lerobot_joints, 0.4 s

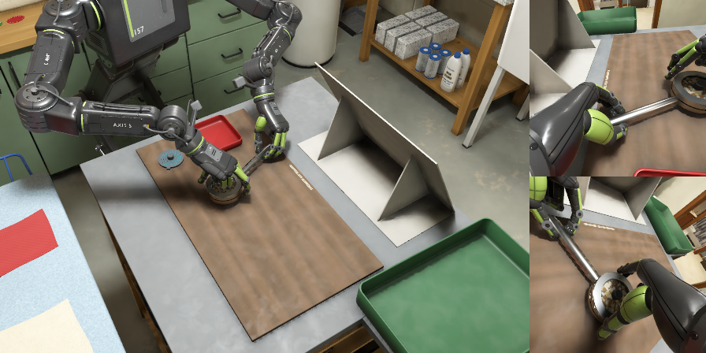R joints 83 46 -92 92 72 -48 22, 572 -176 48, -1 -1 -100, 87 50 -1, 96, tips 15 -13 123, 24 106 124, 7 106 125, -10 40 66, -22 39 59. L joints 61 28 -75 98 33 -59 90, 551 -8 30, 5 -50 -86, -99 -11 0, 16, tips 15 -32 124, 23 -62 125, 7 -64 125, -10 -43 56, -22 -42 51. Torso joints 396. Base. Camera 1243 -719 1001, -47 49 -73, 72 69 0
{"right_j1.pos": 82.9, "right_j2.pos": 46.3, "right_j3.pos": -92.4, "right_j4.pos": 92.0, "right_j5.pos": 71.5, "right_j6.pos": -48.1, "right_j7.pos": 21.9, "right_grip.pos": 100, "right_thumb_x.pos": 15.2, "right_thumb_y.pos": -12.6, "right_thumb_z.pos": 122.5, "right_index_x.pos": 23.8, "right_index_y.pos": 106.0, "right_index_z.pos": 124.2, "right_middle_x.pos": 6.7, "right_middle_y.pos": 106.3, "right_middle_z.pos": 125.3, "right_ring_x.pos": -10.1, "right_ring_y.pos": 40.2, "right_ring_z.pos": 65.8, "right_little_x.pos": -21.6, "right_little_y.pos": 39.2, "right_little_z.pos": 58.9, "left_j1.pos": 61.3, "left_j2.pos": 27.9, "left_j3.pos": -74.9, "left_j4.pos": 98.1, "left_j5.pos": 33.5, "left_j6.pos": -58.9, "left_j7.pos": 90.4, "left_grip.pos": 17, "left_thumb_x.pos": 15.4, "left_thumb_y.pos": -32.0, "left_thumb_z.pos": 123.8, "left_index_x.pos": 23.4, "left_index_y.pos": -62.1, "left_index_z.pos": 124.8, "left_middle_x.pos": 6.8, "left_middle_y.pos": -64.1, "left_middle_z.pos": 125.1, "left_ring_x.pos": -10.1, "left_ring_y.pos": -43.1, "left_ring_z.pos": 55.8, "left_little_x.pos": -21.9, "left_little_y.pos": -41.8, "left_little_z.pos": 50.8, "t1.pos": 395.9, "forward.pos": 0.0, "left.pos": 0.0, "turn_left.pos": 0.0}

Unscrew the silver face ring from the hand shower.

{"right_j1.pos": 82.0, "right_j2.pos": 39.9, "right_j3.pos": -91.6, "right_j4.pos": 97.4, "right_j5.pos": 47.2, "right_j6.pos": -72.2, "right_j7.pos": 75.2, "right_grip.pos": 100, "right_thumb_x.pos": 15.2, "right_thumb_y.pos": -12.3, "right_thumb_z.pos": 122.6, "right_index_x.pos": 23.7, "right_index_y.pos": 105.4, "right_index_z.pos": 124.1, "right_middle_x.pos": 6.7, "right_middle_y.pos": 106.3, "right_middle_z.pos": 125.3, "right_ring_x.pos": -10.1, "right_ring_y.pos": 40.1, "right_ring_z.pos": 65.3, "right_little_x.pos": -21.4, "right_little_y.pos": 39.1, "right_little_z.pos": 58.4, "left_j1.pos": 61.3, "left_j2.pos": 27.9, "left_j3.pos": -75.0, "left_j4.pos": 98.0, "left_j5.pos": 33.4, "left_j6.pos": -58.8, "left_j7.pos": 90.3, "left_grip.pos": 1, "left_thumb_x.pos": 17.3, "left_thumb_y.pos": -58.9, "left_thumb_z.pos": 112.9, "left_index_x.pos": 21.5, "left_index_y.pos": -49.3, "left_index_z.pos": 120.1, "left_middle_x.pos": 5.8, "left_middle_y.pos": -49.2, "left_middle_z.pos": 118.2, "left_ring_x.pos": -10.2, "left_ring_y.pos": -43.4, "left_ring_z.pos": 55.6, "left_little_x.pos": -21.5, "left_little_y.pos": -41.8, "left_little_z.pos": 50.8, "t1.pos": 396.1, "forward.pos": -0.2, "left.pos": 0.0, "turn_left.pos": 0.0}
